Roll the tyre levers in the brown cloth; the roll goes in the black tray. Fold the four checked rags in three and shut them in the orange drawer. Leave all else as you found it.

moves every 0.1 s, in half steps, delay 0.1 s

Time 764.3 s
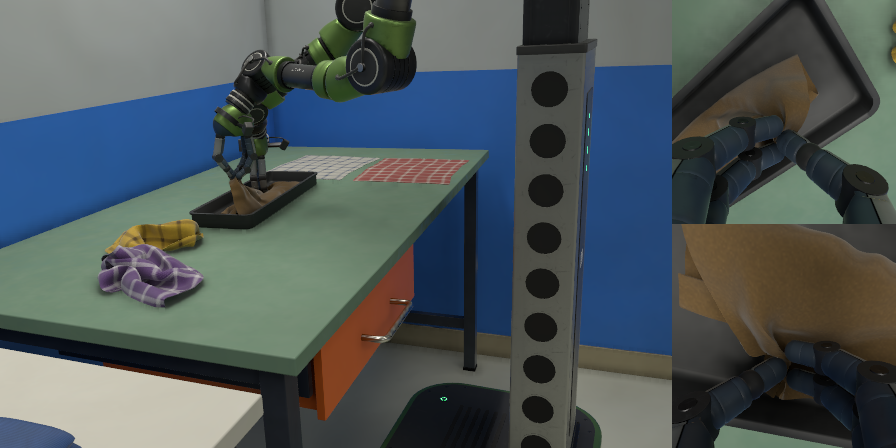C516 R445591670501600500503500400000t500494640i512509643m488508643e514482648 L437568615491599504412494454000t500503645i512491645m488494648e520510561

R505500497t500504499i500495499
R505500496m500496499
Rt500505499i500495499m500496499
R506502495
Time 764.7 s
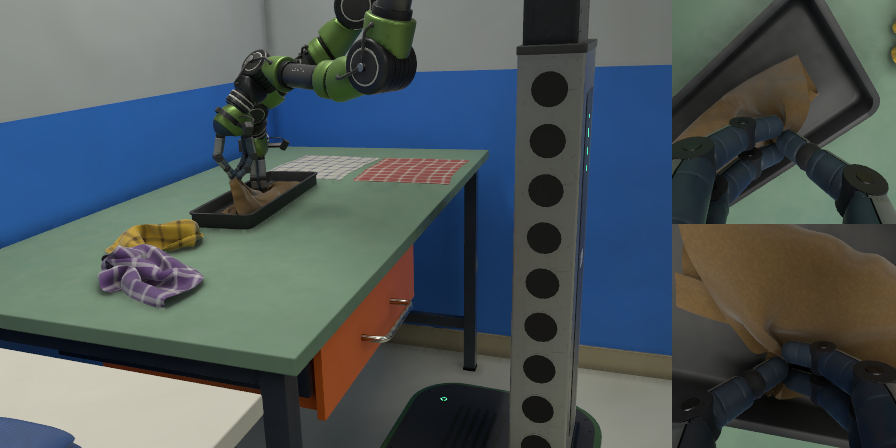C516 R445591670500600500503500400000t500494641i512507643m488506643e513481648 L437568616490599504412493454000t500503645i512491645m488494648e520510561

Rm500496499
R506502495t500506498i500495499m500495499
R506502495
R506502495i500495498m500495498
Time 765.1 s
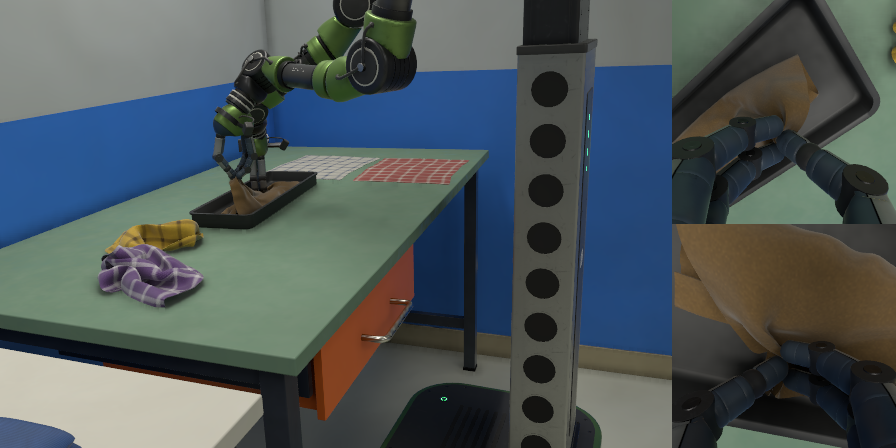C516 R445591669500600500503500400000t500494642i512506644m488506644e512480648 L437568616490599504412493454000t500503645i512491645m488494648e520510561

R506502495t500507497i500494498m500495498
R508500494
R508500494
hold
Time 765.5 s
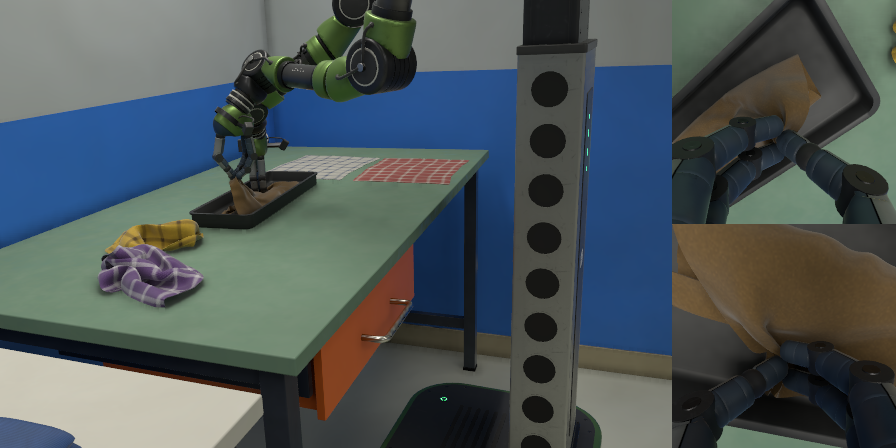C516 R445591669500600500503500400000t500494642i512506644m488505644e512480647 L437568616491599504412493454000t500503645i512491645m488494648e520510561

hold
hold
R504496500e522526499
R508494498501498502500e546548498
R508490498499494503500e558560497
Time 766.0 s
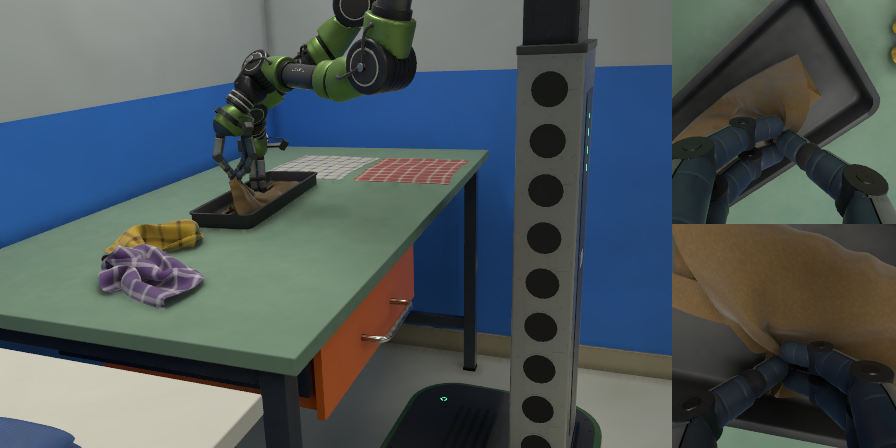C516 R445590668501600500503500400000t500494642i512506644m488505644e515483647 L437568616491599504412493454000t500503645i512491645m488494648e520510561

R510482498499492503500m500494498e558556497
R508472498498490501500t500507497e555550499
R509466500500488500500e552544498
R512464501500488500500e550540499
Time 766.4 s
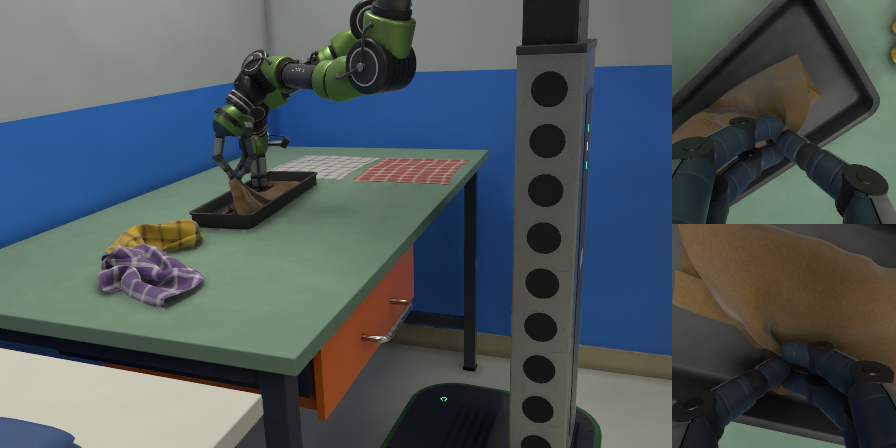C516 R446589668500600500507500400000t500495641i512506644m488503644e523491646 L437568616491599504412494454000t500503645i512491645m488494648e520510561

R514464502501488502500i500493497e547534500
R514468502501488502500
R514474502500490500500t500507497
R512480501500492500500
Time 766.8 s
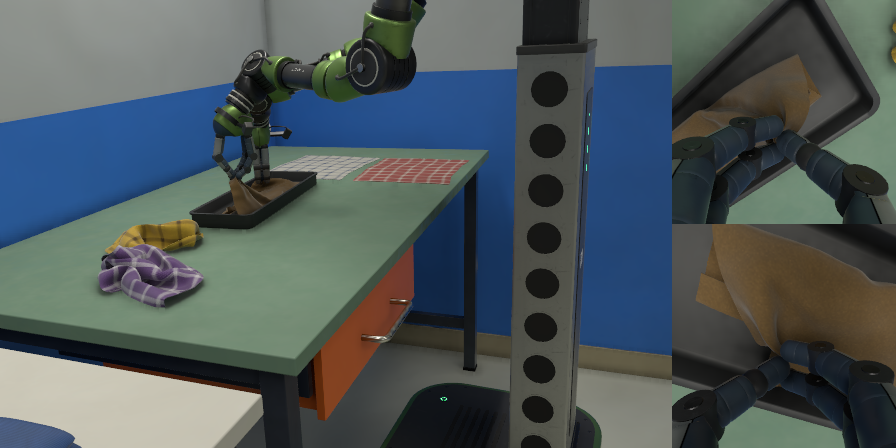C516 R447583669499600500513500401000t500495641i512506644m488503644e531497646 L437568616491599504412494454000t500503645i512491645m488494648e520510561

R507486501
hold
Rm500495498
hold
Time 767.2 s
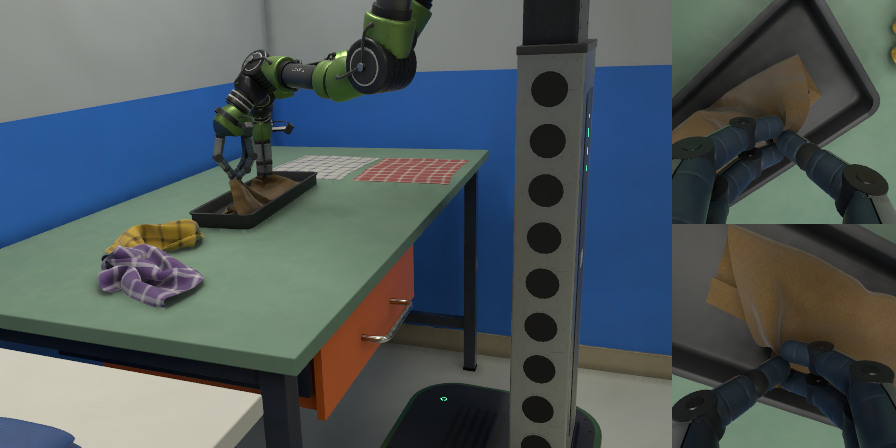C516 R449580669500600500517500401000t500496642i512506644m488503644e535499646 L437568616491599504412493454000t500503645i512491645m488494648e520510561

hold
R506496499 L504498498
R508492498501500502500 L505498497501498502500
R515486499503498505500 L508496498502498504500
R521478501503498507500 L510496498503498505500
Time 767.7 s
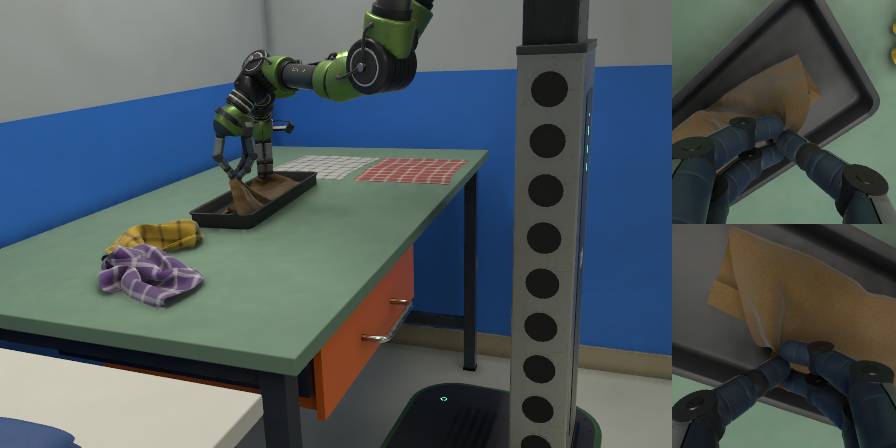C516 R449580669499600500517500401000t500496642i512506644m488503644e535500646 L438568615490599504412493453000t500503645i512491645m488494648e520510560

R529472502505496511500 L514494498503498507500
R535464504506496513500 L518494496505496511500
R541462503507496514500 L520492495506496513500
R543460502506496517500 L523494493506496513500
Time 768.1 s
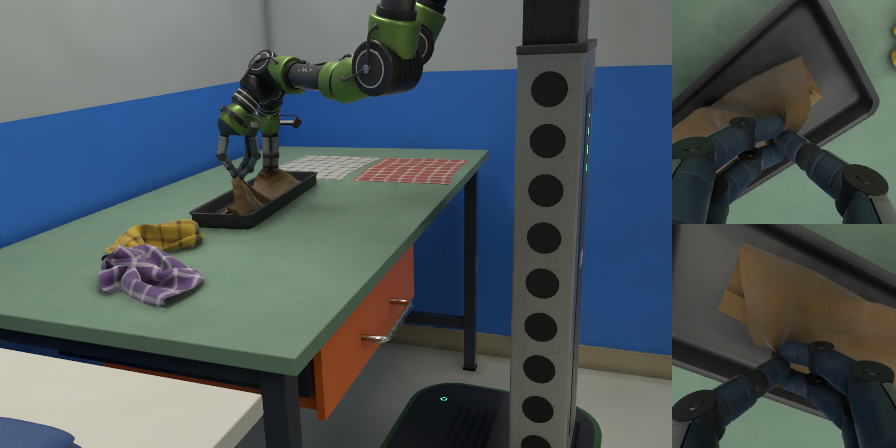C516 R453575669493600503519504402000t500496642i512506644m488503644e544504646 L439567615486599506413490452000t500503645i512491645m488494648e523511559

R548464499508498521500 L528494494507496514500
R553470495510498526500 L533496491509494518500
R556476491514500529500 L537496489509494520500
R558482488514500531500 L542498485510492522500
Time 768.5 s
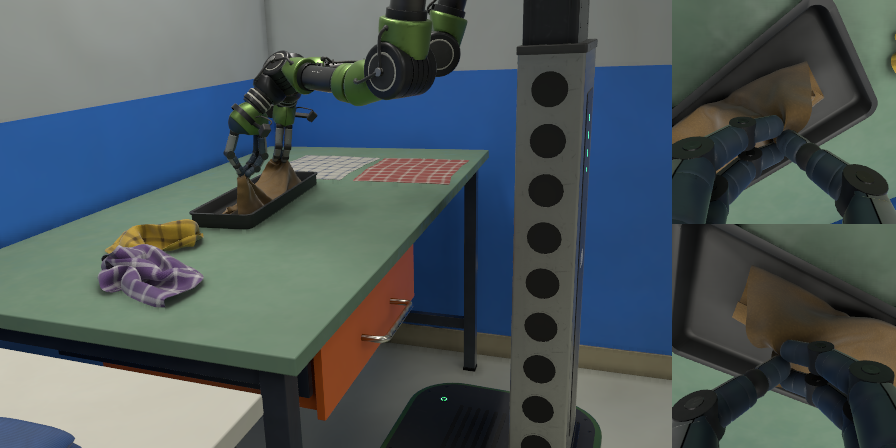C516 R460570669481598507519511402000t500496642i512506644m488503644e559510644 L444566614477597510415485449000t500503645i512491645m488494648e528512554

R558488486513500532500 L543502484513492523500
R559496483512502530500 L548508484513492523500
R557506484509502529500 L548516484514494524500
R553512482508504527500 L548520484513494523500
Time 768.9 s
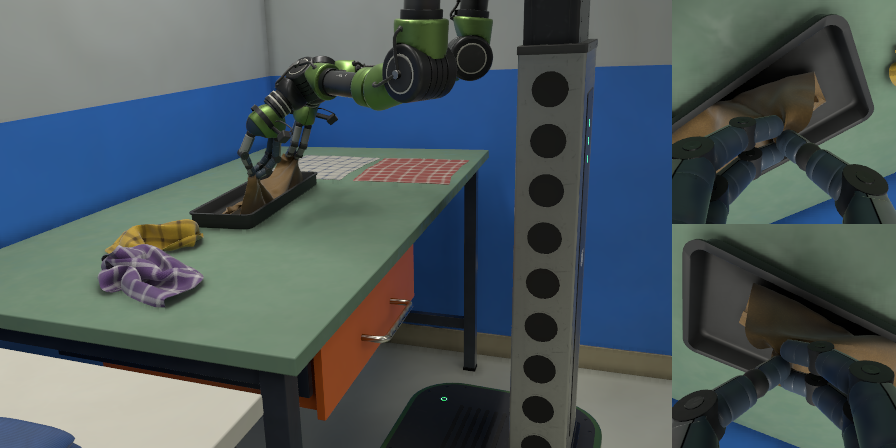C516 R470568667463592515515522404000t500496642i512506644m488503644e580513643 L451567612463592515421477443000t500503645i512491645m488494648e537513544

R546516485507504523500 L543522484512494521500
R538516487507504519500 L536520487510494517500
R527512492505502515500 L526516490508496512500
R519508493 L519510493506498508500
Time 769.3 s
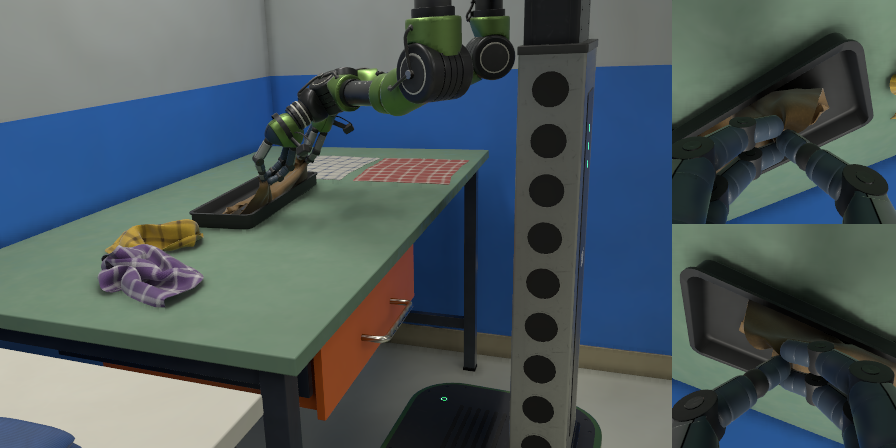C516 R476570665453586519511527404000t500496642i512506644m488503644e588513644 L457570610453586519425473440000t500503645i512491645m488494648e541513538

hold
hold
R504500498
hold
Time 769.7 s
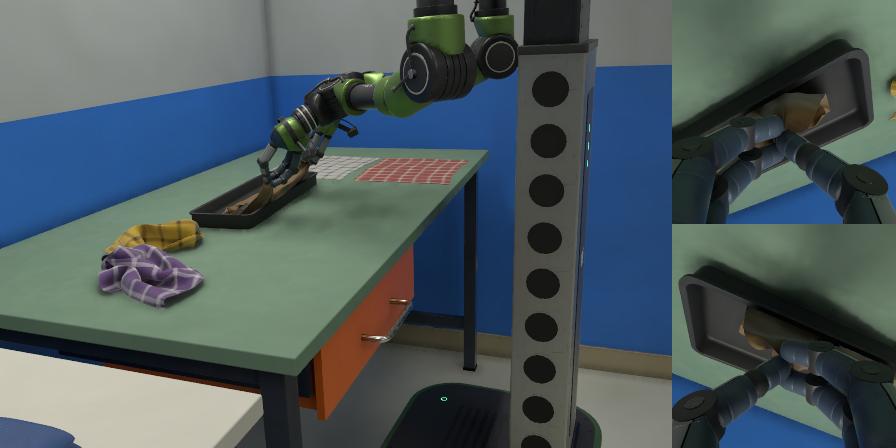C516 R478571665451585520510528404000t500496642i512506644m488503644e592513644 L458571609451585521426472439000t500503645i512491645m488494648e542513536

hold
hold
L502500499
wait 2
R504500498501500502500 L502502499
R505502497502502504500 L505504497501500502500
R509508496503502505500 L509508496503498505500
R511512495502502510500 L514510493504498509500
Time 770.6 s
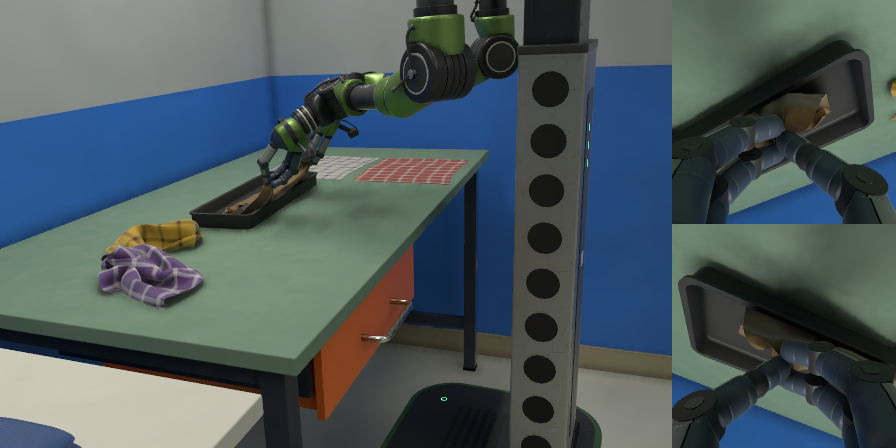C516 R478571664450585520510528405000t500496642i512506644m488503644e592513644 L458572609451585521426472439000t500503645i512491645m488494648e542513536

R514516493503502512500 L518516491505498511500
R519520493504502514500 L524520491507498514500
R521524492505502515500 L526524490509498514500
R523526492504502518500 L528524489509498515500
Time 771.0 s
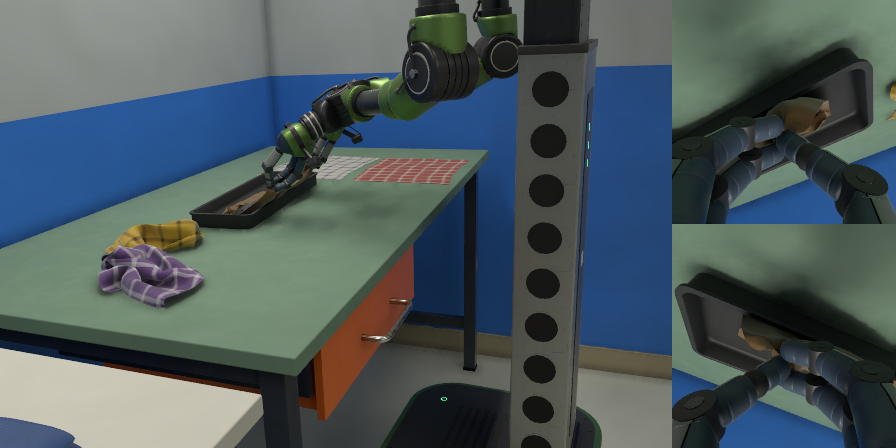C516 R480574664446581522507530405000t500496642i512506644m488503644e594513645 L461574608446581522428470437000t500503645i512491645m488494648e543513533

R522528490504502518500 L526524490509498515500
R522528490503502516500 L526528490509496514500
R518528491503502516500 L522530490508496512500
R517528494502502514500 L520532491508498512500
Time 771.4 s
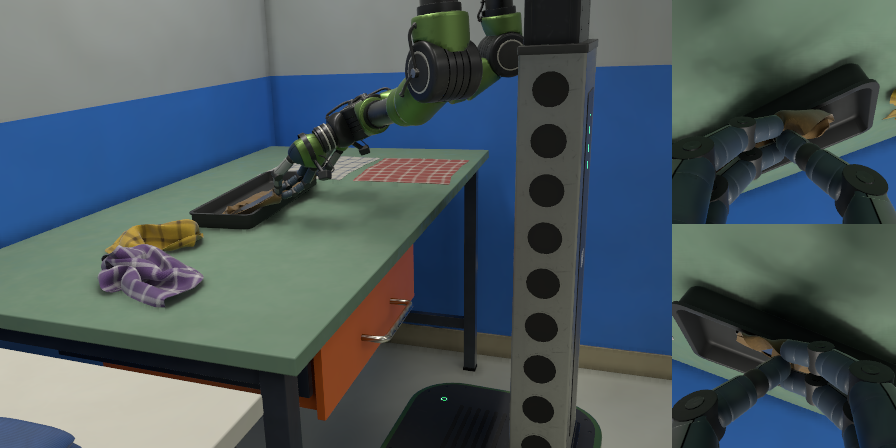C516 R483578662439575525502533406000t500496642i512506644m488503644e597512646 L465578607439575525432467434000t500503645i512491645m488494648e543512530

R515530495501502513500 L516532492507498510500
R514530493501502513500 L516530492507498510500
R513526494502502510500 L514526493506498508500
R511522495502502508500 L513522494505498506500
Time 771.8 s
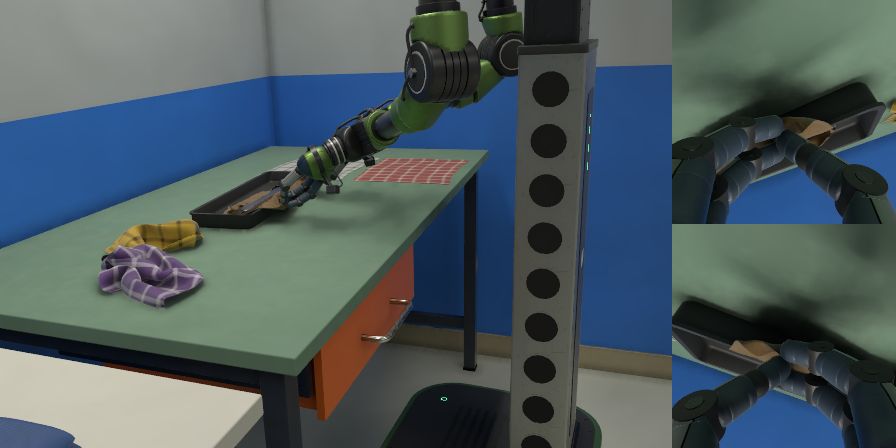C516 R485583661434570526499534406000t500496642i512506644m488503644e598512646 L467583606434570527435466432000t500503645i512491645m488494648e542512530

R507516497501502506500 L509516496504498505500
R505510497 L507512497
L504506500501500502500
R502502499
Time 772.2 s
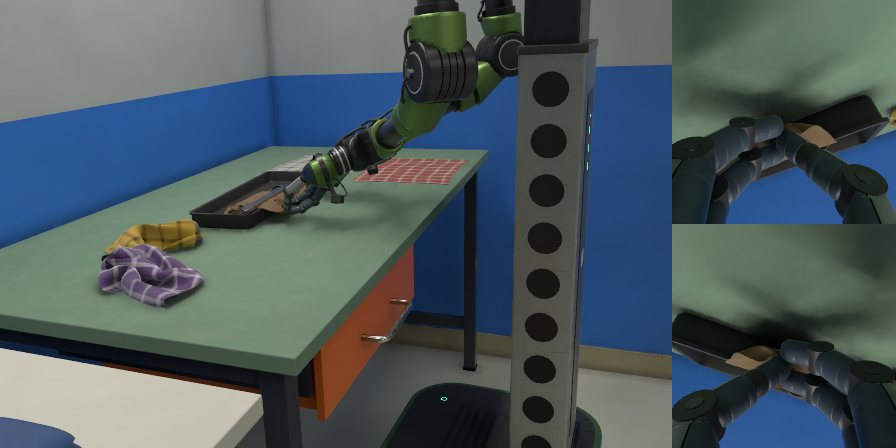C516 R486586661431567528496535406000t500496642i512506644m488503644e597512646 L469586605432567528437465430000t500503645i512491645m488494648e542512530

L502500499
hold
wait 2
R505500497 L505500497
R512502497 L511500495
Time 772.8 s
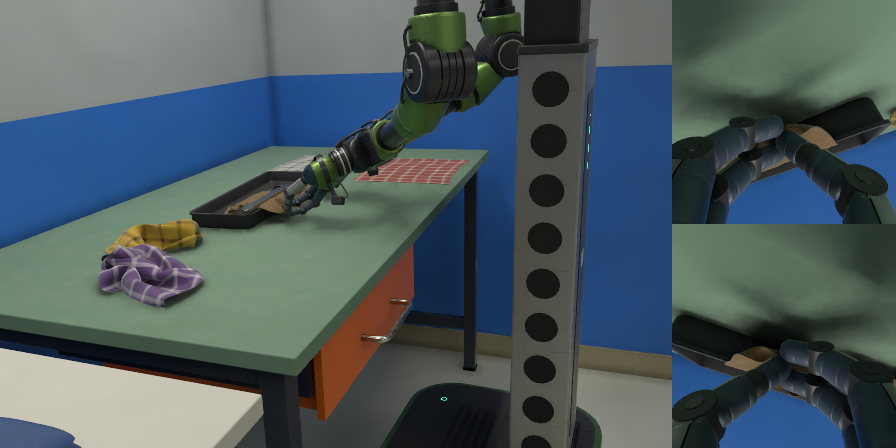C516 R486587661431567528496535406000t500496642i512506644m488503644e597512646 L469587605431567528437465430000t500503645i512491645m488494648e542512531

R515504495 L515502495
R515504495 L514502493
L511502495
Ri500494498
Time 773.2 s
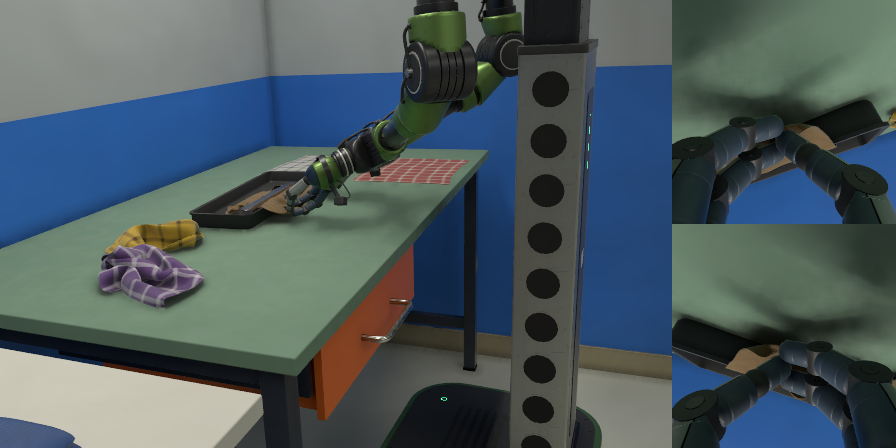C516 R488587660431567528496535406000t500497641i512504644m488503644e598512647 L471587604431567528437465430000t500503645i512491645m488494648e542512529

hold
Rt500497504i500501503m500500503
Ri500501503
Rt500499503i500499502m500498502
